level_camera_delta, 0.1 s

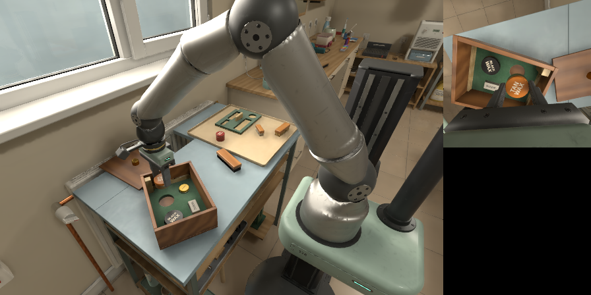R -190 500 517, 0 100 0, -74 0 68, 48. Base. Camera 625, 0 60 80, 100 1 0

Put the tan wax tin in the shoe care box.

R500506500499500501491 B500500500
